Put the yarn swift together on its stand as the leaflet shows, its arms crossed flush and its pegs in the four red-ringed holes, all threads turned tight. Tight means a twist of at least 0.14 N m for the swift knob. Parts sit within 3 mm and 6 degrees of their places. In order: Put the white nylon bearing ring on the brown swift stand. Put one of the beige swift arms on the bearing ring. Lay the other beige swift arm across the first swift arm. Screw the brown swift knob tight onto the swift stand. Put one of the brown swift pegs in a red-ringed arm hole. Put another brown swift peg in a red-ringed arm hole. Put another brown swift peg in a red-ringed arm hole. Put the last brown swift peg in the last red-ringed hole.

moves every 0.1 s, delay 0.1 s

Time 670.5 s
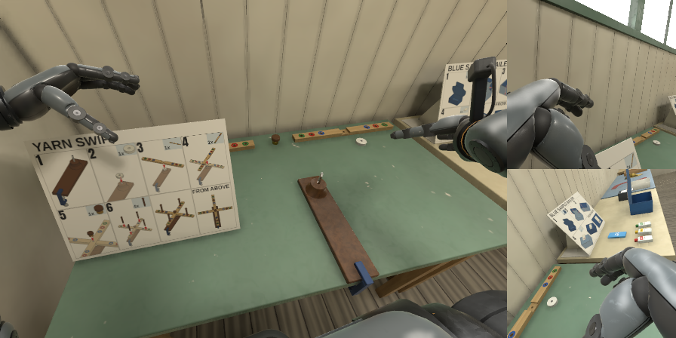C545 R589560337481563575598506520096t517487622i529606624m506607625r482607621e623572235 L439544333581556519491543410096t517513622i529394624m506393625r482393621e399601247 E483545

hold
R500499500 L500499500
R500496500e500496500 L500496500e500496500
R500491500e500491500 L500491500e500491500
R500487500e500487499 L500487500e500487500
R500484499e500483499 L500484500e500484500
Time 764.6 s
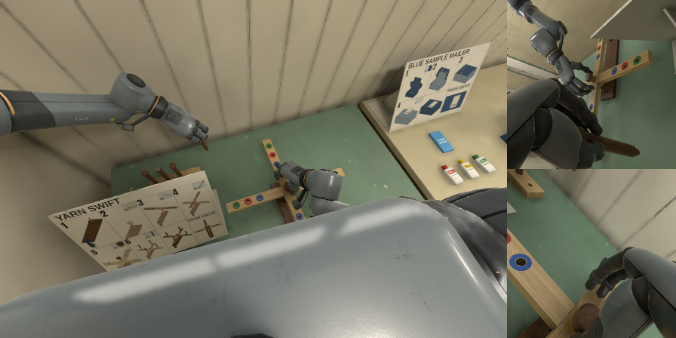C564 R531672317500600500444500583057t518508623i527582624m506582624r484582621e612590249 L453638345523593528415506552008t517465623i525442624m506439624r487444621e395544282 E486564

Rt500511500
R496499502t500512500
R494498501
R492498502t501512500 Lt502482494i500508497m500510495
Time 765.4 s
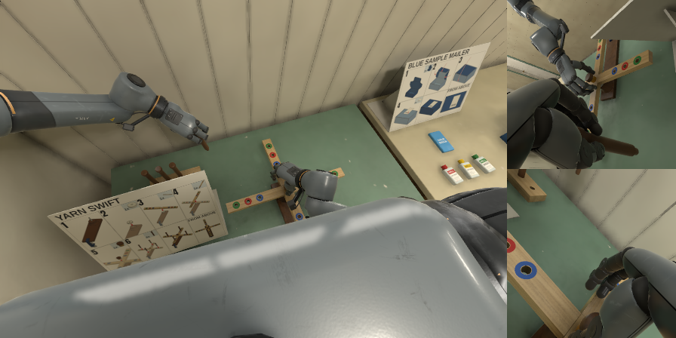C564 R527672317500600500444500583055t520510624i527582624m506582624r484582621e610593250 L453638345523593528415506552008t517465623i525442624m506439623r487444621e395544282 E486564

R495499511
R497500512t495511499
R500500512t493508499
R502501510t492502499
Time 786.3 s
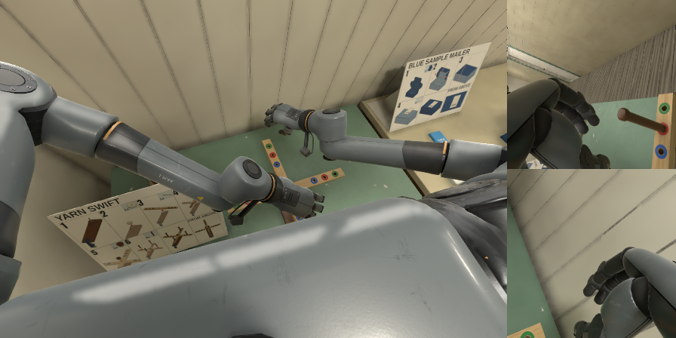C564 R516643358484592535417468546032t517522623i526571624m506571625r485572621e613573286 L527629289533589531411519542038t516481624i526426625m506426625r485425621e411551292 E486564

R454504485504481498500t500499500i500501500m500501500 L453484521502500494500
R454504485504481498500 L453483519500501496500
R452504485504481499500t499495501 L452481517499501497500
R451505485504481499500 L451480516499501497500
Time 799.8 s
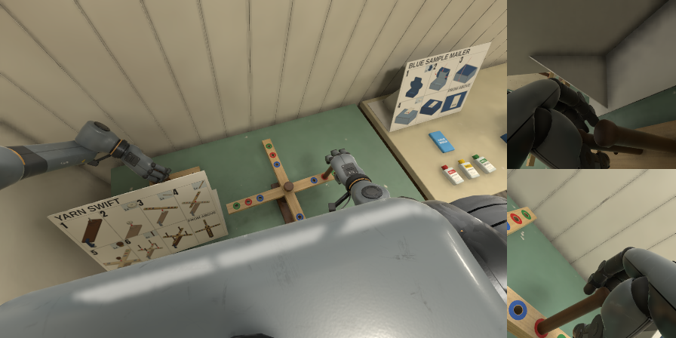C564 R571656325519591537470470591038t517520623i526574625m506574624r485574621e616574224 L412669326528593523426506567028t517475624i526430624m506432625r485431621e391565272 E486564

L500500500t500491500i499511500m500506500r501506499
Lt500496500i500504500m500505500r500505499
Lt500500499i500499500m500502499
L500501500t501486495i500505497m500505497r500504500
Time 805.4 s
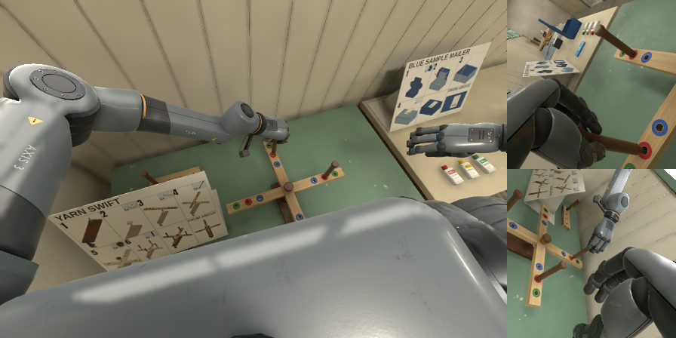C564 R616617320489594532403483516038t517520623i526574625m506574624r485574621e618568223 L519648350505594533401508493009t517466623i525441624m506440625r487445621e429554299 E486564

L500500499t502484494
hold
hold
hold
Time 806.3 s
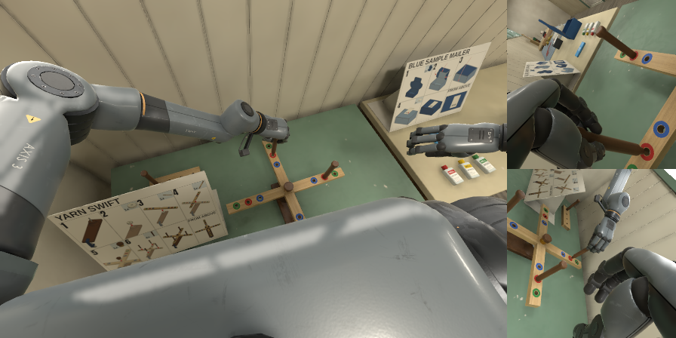C564 R616617320489594532403483516038t517520623i526574625m506574624r485574621e618568223 L519648350505595531400507493009t517465623i525440624m506439625r487445621e430554299 E486564

L500505500t502484494
L500504500
L500503500
L500504500
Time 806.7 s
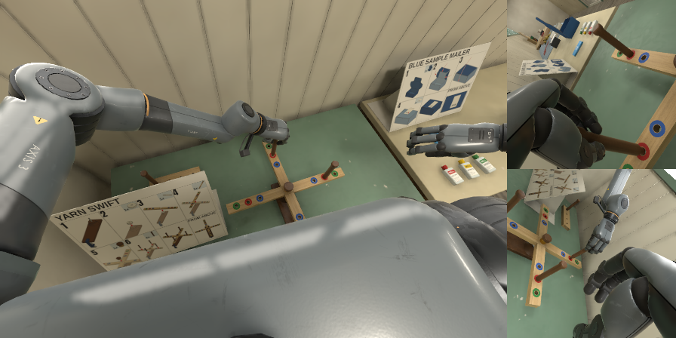C564 R616617320489594532403483516038t517520623i526574625m506574624r485574621e618568223 L519650350504595530400507493009t517466623i525440624m506439625r487445621e431555299 E486564

L500505500
L500504500
hold
hold
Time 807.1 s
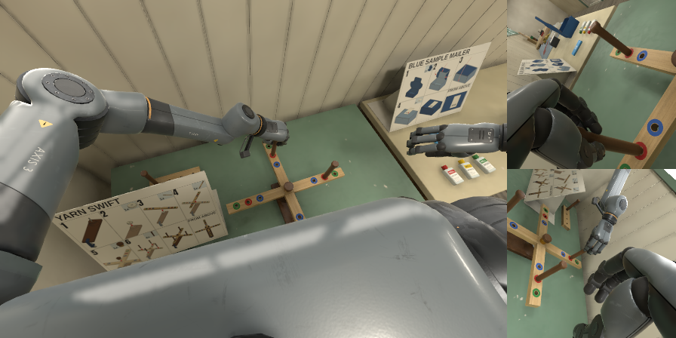C564 R616617320489594532403483516038t517520623i526574625m506574624r485574621e618568223 L519652350504595530400507493009t517466623i525440624m506439625r487445621e431556299 E486564

hold
L500505500
L500508500
L500506499
hold
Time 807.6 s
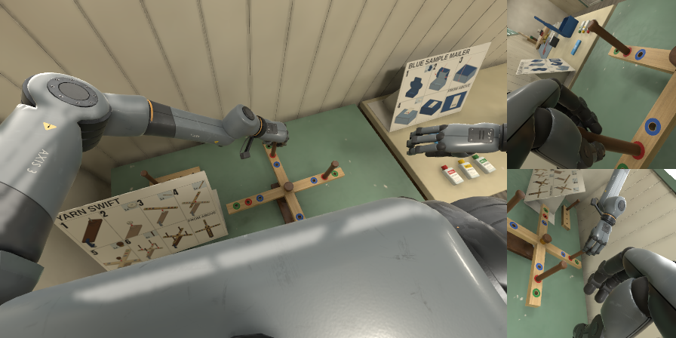C564 R616617320489594532403483516038t517520623i526574625m506574624r485574621e618568223 L519654350504595530400507493009t517466623i525440624m506439625r487445621e431559299 E486564

hold
hold
Lt501492497i500505498m500504498
Lt499500500i500501500m500501500
Lt500501500i500499500m500499500r500499500
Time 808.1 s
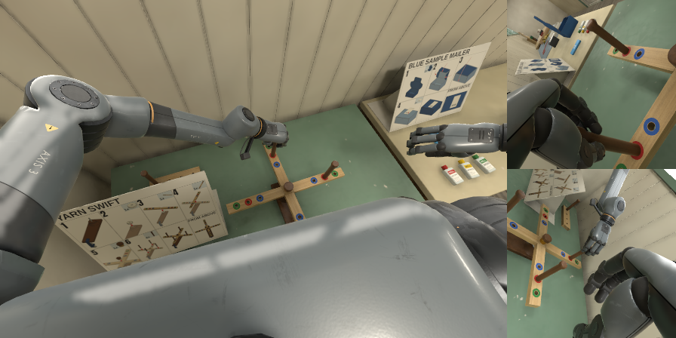C564 R616617320489594532403483516038t517520623i526574625m506574624r485574621e618568223 L519654350504595530400507493010t517467623i525440624m506439625r487445621e431559299 E486564

Lt500501500i500498500m500498500r500498500
Lt500501500i500497500m500498500r500497500
Lt500502500i500497500m500497500r500496500
Lt500508500i501492500m500492499r499491500
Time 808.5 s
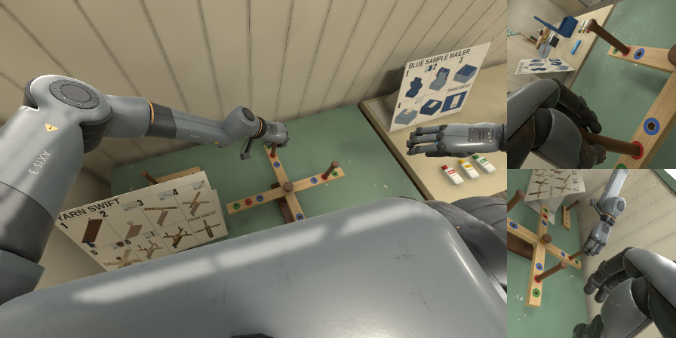C564 R616617320489594532403483516038t517520623i526574625m506574624r485574621e618568223 L519654350504595530400507493015t516469623i525438624m506437625r486443621e431559299 E486564

Lt500511500i501489500m500489499r499486500
Lr499487500
L500498500m500496500
L499487499
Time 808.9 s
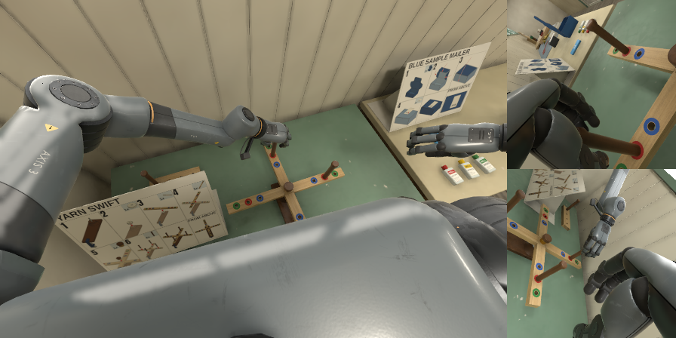C564 R616617320489594532403483516038t517520623i526574625m506574624r485574621e618568223 L519654350504595530400507493036t516479623i526427624m506426624r485428621e431558299 E486564

L499474497
L499466496t500501500r500499500
L496466496500501501500
L483468497502502503500
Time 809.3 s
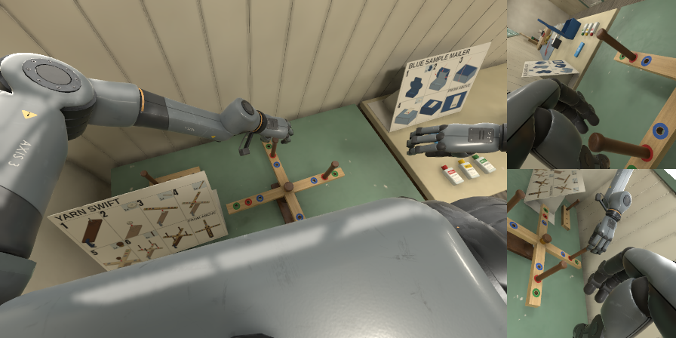C564 R616617320489594532403483516038t517520623i526574625m506574624r485574621e618568223 L519643349505595531400507493037t516480623i526426624m506426624r485426621e429546300 E486564

L469471497504503504500
L456481497505504504500
L449492496504505503500
L445500495503505502500
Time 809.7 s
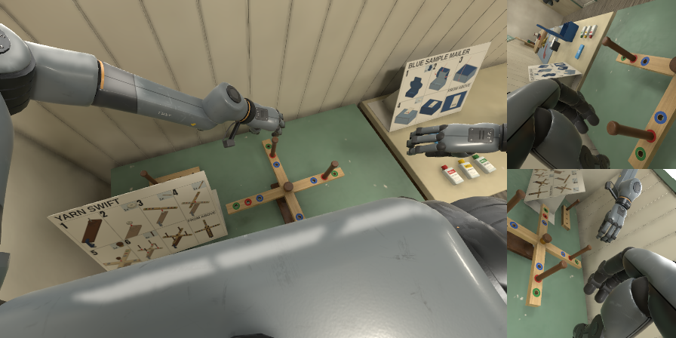C564 R616617320489594532403483516038t517520623i526574625m506574624r485574621e618568223 L504632348501593537400502498038t516480623i526426624m506426624r485426621e416535295 E486564

L444504495503504501500
L445506495502504501500
L446506494501505501500
L448506492501505500500
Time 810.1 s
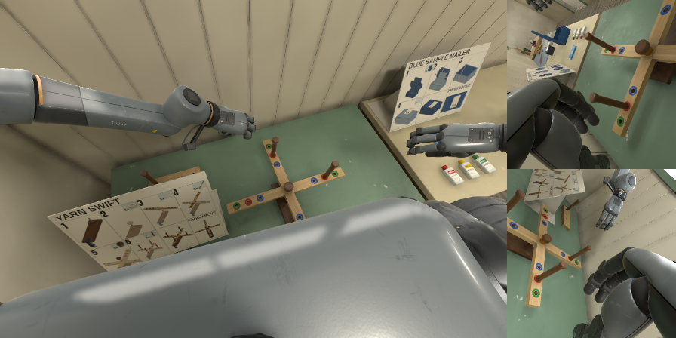C564 R616617320489594532403483516038t517520623i526574625m506574624r485574621e618568223 L481634345502592540400500505038t516480623i526426624m506426624r485426621e398538284 E486564

L447507492501505499500
L447508491500505499500
L446508490500504499500
L447508489500504499500
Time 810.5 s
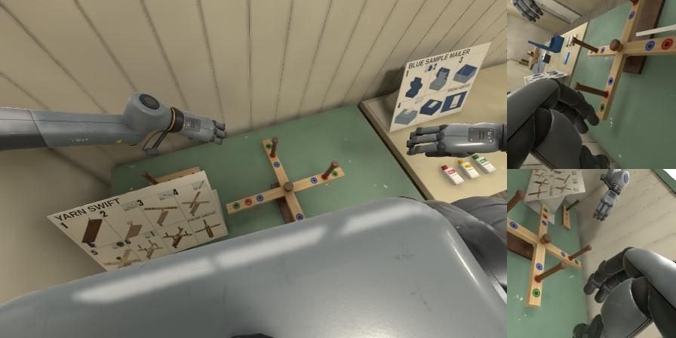C564 R616617320489594532403483516038t517520623i526574625m506574624r485574621e618568223 L458637341506591541401501513038t516480623i526426624m506426624r485426621e386543270 E486564

L448508489499504498500
L448508488499505498500
L448509486499505498500
L448509485498504498500
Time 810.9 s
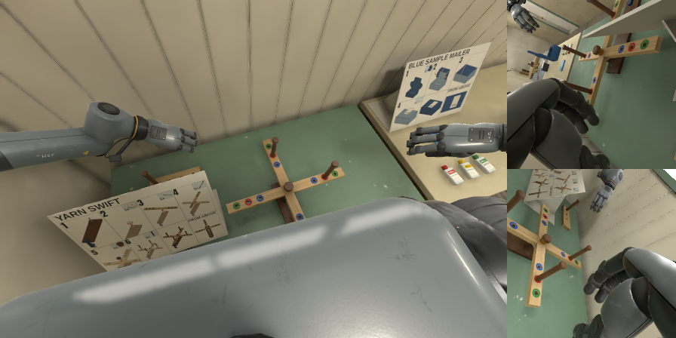C564 R616617320489594532403483516038t517520623i526574625m506574624r485574621e618568223 L436640336512591540402504519038t516480623i526426624m506426624r485426621e379546259 E486564

L448509484497504498500
L449510483497505498500
L451511483497505497500
L455511484497504497500e499507497
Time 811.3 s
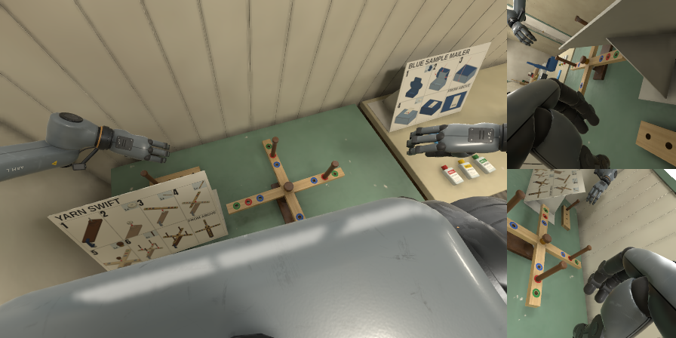C564 R616617320489594532403483516038t517520623i526574625m506574624r485574621e618568223 L414644328518592536404509526038t516480623i526426624m506426624r485426621e377548253 E486564

L461511485497503498500e500507501
L471513487497503499500e501510504
L480514491497503499500e503512504
L490510495e502509504
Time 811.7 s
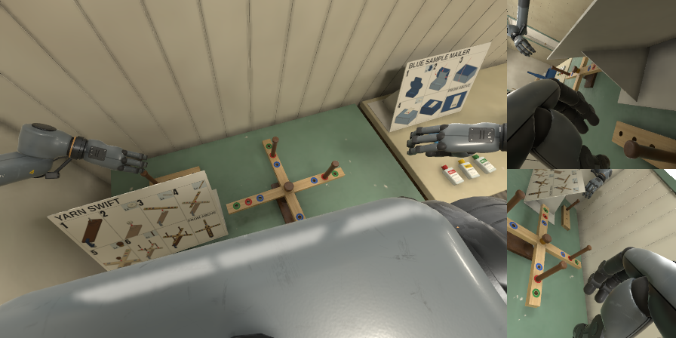C564 R616617320489594532403483516038t517520623i526574625m506574624r485574621e618568223 L399649322523592531406513530038t516480623i526426624m506426624r485426621e377552253 E486564

Le501501502
hold
hold
L500500500
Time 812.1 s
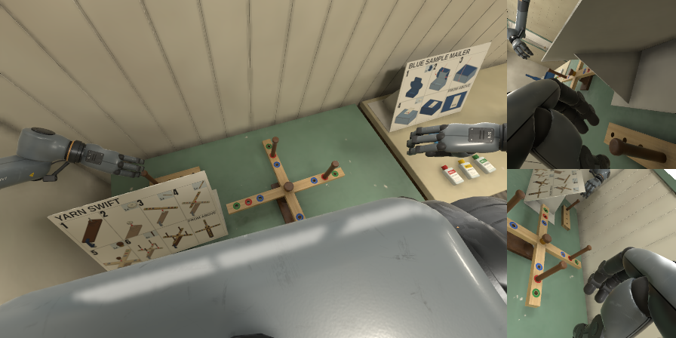C564 R616617320489594532403483516038t517520623i526574625m506574624r485574621e618568223 L398651321523592530406514531038t516480623i526426624m506426624r485426621e378552254 E486564

hold
L501506500t501499500r500502500
L504515500500500499500t501494500i500503500m500502500
L506521501t500498500i500501500
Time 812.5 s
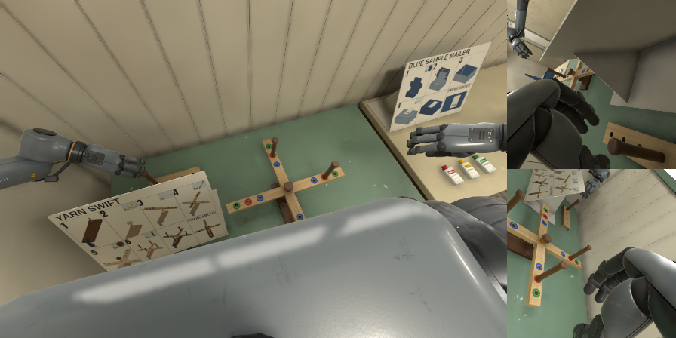C564 R616617320489594532403483516038t517520623i526574625m506574624r485574621e618568223 L398654321524592530406514531035t517479623i526427624m506426624r485427621e378555255 E486564

L504522502t500496500i500502500
L502521502t500502500
L502520501
L502519501
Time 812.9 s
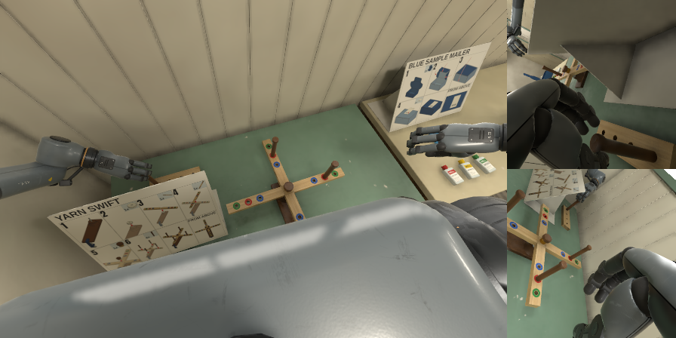C564 R616617320489594532403483516038t517520623i526574625m506574624r485574621e618568223 L400663322524592530406515531033t517478623i526429624m506428624r485428621e381562258 E486564

L502519502i500499500
L501515502
hold
L500501500
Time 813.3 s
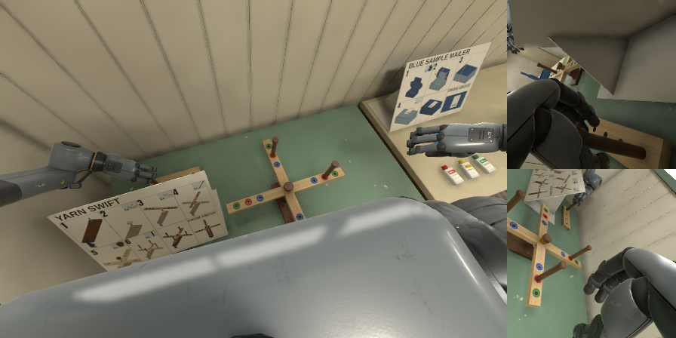C564 R616617320489594532403483516038t517520623i526574625m506574624r485574621e618568223 L400669322524592530406515531034t517479623i526428624m506428624r485428621e384567260 E486564

hold
hold
Lt500495500i500504500m500505500r500505500
Lt500490500i499510500m500511500r501510500
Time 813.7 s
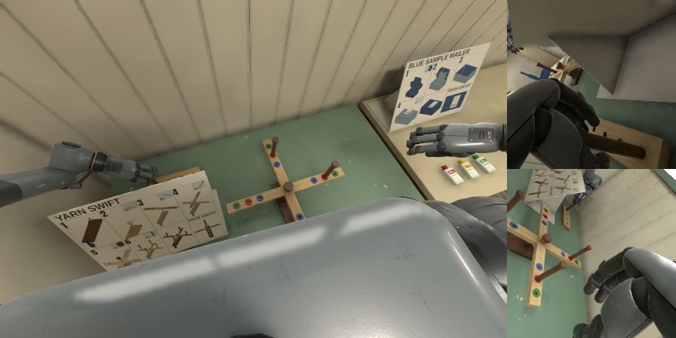C564 R616617320489594532403483516038t517520623i526574625m506574624r485574621e618568224 L400669322524592530406515531032t517478623i526429624m506429624r485429621e383567260 E486564

Lt500489500i499511500m500512500r501511500
L499500499t500490500i499511500m500507500r501510500
Lt500497500i500504500m500505500r500505500
Lt500501500i500499500m500501500r500504500
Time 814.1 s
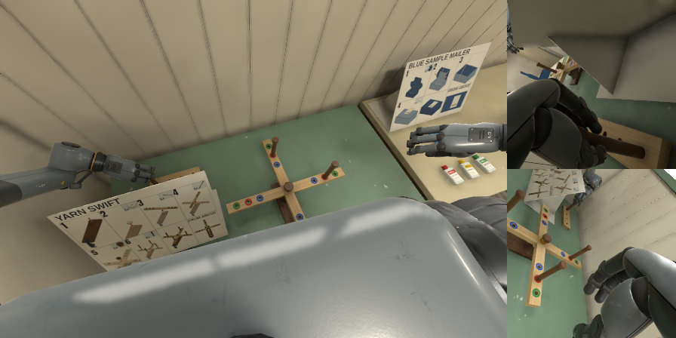C564 R616617320489594532403483516038t517520623i526574625m506574624r485574621e618568223 L400669322524592530406514531012t517468624i525440625m506439625r486441621e383567259 E486564

Lt501487496i500506498m500504498r500503500
Lt503473489i499514494m500507496r500503500
Lt503475490
Lt503478492i499514495m500509497r500502500
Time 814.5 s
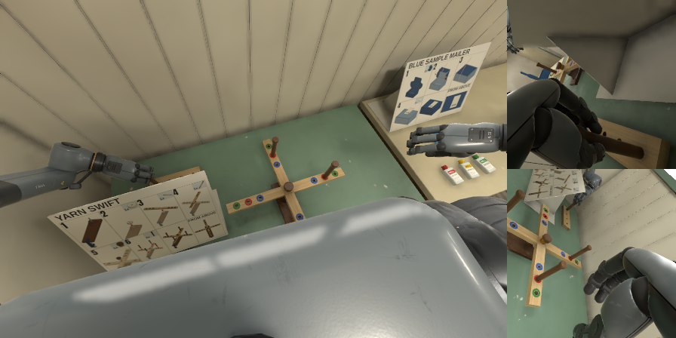C564 R616617320489594532403483516038t517520623i526574625m506574624r485574621e618568223 L400669322524592530406515531009t516465623i525440624m506439625r487445621e383567259 E486564

L500498500t504478492m500510496
L500492500
L501483500501499500500t504479492i499513495
L505473501501498501500t503480492
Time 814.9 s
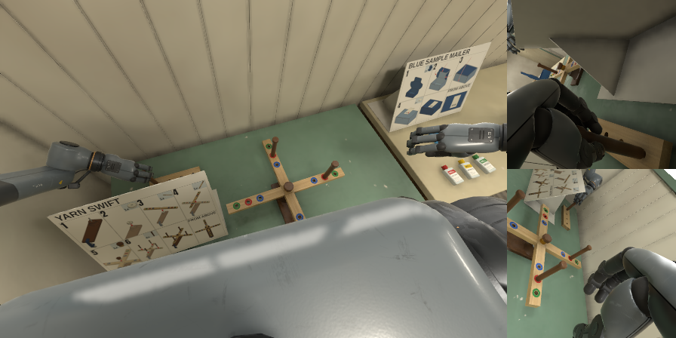C564 R616617320489594532403483516038t517520623i526574625m506574624r485574621e618568223 L400665322524592530406514530009t516465623i525441624m506439625r487446621e382564258 E486564

L512465504502496502500t503481493i499512496m500509496
L525464509502494503500e490466491
L538468513502493504500
L547473516502493503500
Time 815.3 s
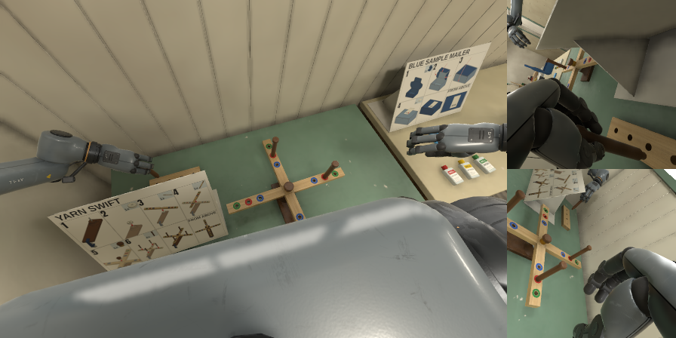C564 R616617320489594532403483516038t517520623i526574625m506574624r485574621e618568224 L410651326517592535403509523009t516465623i525440625m506439625r487446621e378551254 E486564

L549478516502493503500t503482493
L550480515501493502500t503481493i499513495
L551482514501494501500t504479492m500510496
L552484512501495501500
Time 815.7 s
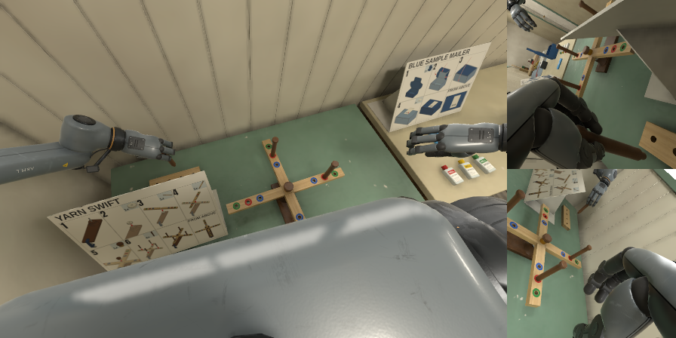C564 R616617320489594532403483516038t517520623i526574625m506574624r485574621e618568223 L428643332510592537401505514009t516466623i525441625m506440625r487446621e378546255 E486564

L553485511501495501500m500509496
L553486509500495501500t503480492
L554487508500496500500
L554488505500496500500
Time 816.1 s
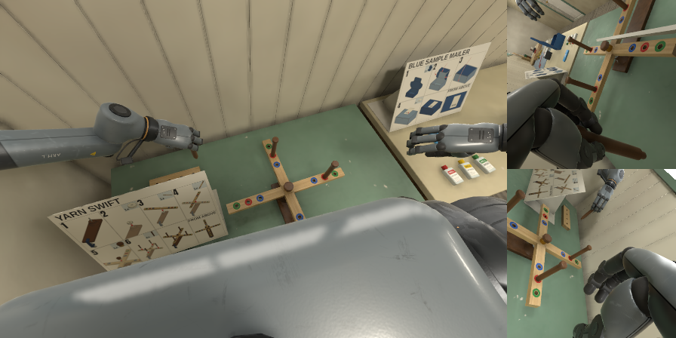C564 R616617320489594532403483516038t517520623i526574625m506574624r485574621e618568223 L454637337505592538400503506009t517466623i525441624m506440625r487446621e384542267 E486564

L554489501500496500500
L554490496500496500500
L553491492499496499500
L552493485499496499500
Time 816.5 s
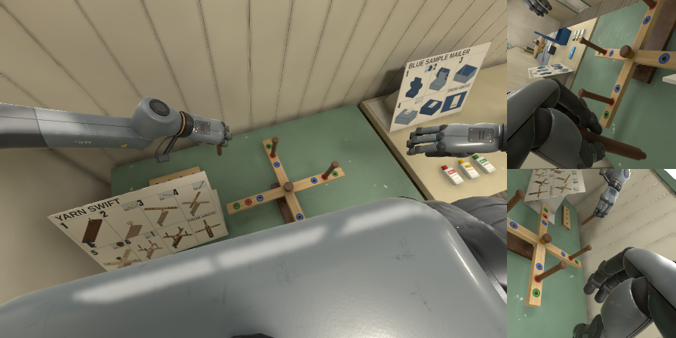C564 R616617320489594532403483516038t517520623i526574625m506574624r485574621e618568223 L477633337503593538400503500009t517466623i525441624m506440625r487446621e394537280 E486564

L548495477499497499500
L540499466499498498500
L531503458499498497500
L519508451499498497500
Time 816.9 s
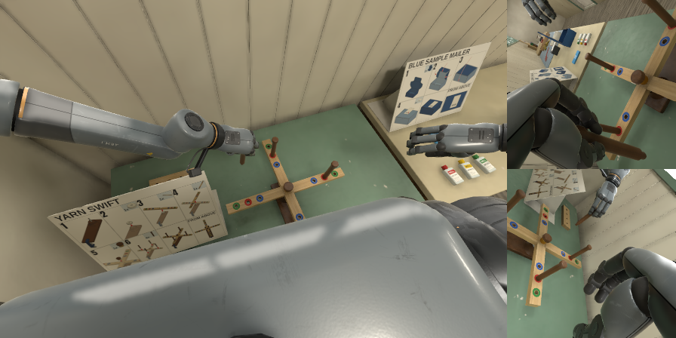C564 R616617320489594532403483516038t517520623i526574625m506574624r485574621e618568223 L495632323504593536400506495009t517466623i525441624m506440625r487446621e401535286 E486564

L508512450499499496500
L499516454498500496500
L494520462498500496500
L494522473499500496500
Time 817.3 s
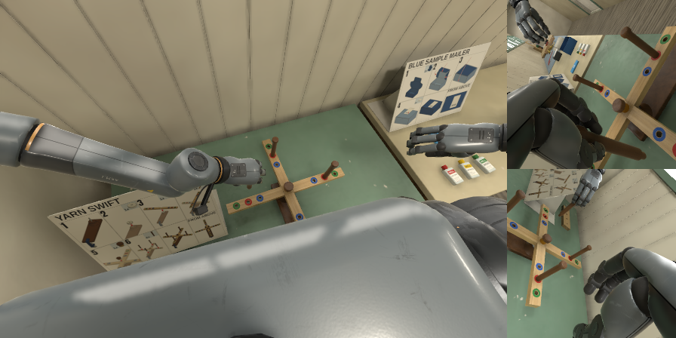C564 R616617320489594532403483516038t517520623i526574625m506574624r485574621e618568224 L497639304508594534401511494009t517466623i525441624m506440625r487446621e396546282 E486564

L495521484499500497500
L497513494
L499505498
hold
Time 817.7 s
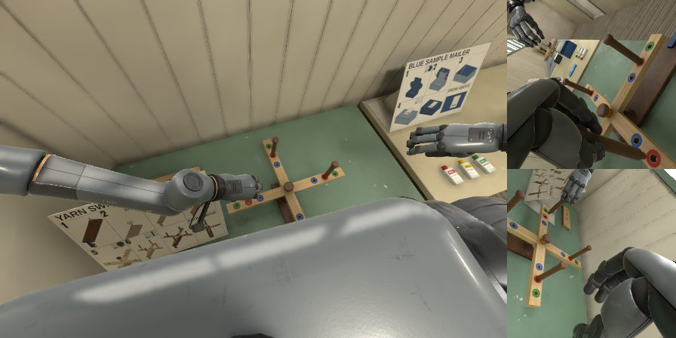C564 R616617320489594532403483516038t517520623i526574625m506574624r485574621e618568223 L495645300511594534401513494009t517466623i525441624m506440625r487446621e393554278 E486564

hold
L501508503497500500500
L501515505495500501500
L500513504496500501500
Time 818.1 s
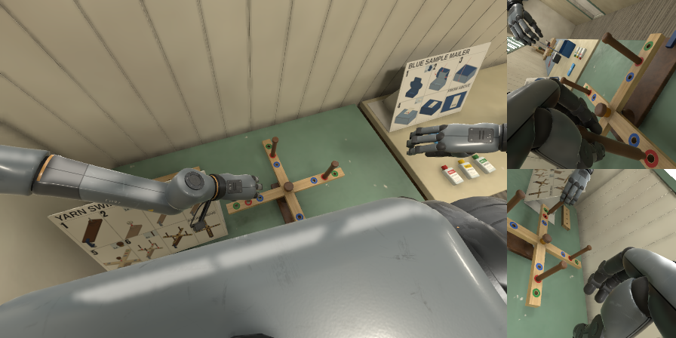C564 R616617320489594532403483516038t517520623i526574625m506574624r485574621e618568224 L496648301510595530401513493009t517466623i525441624m506440625r487446621e394556279 E486564

L500507502
L501504500
L501504499
L500504499
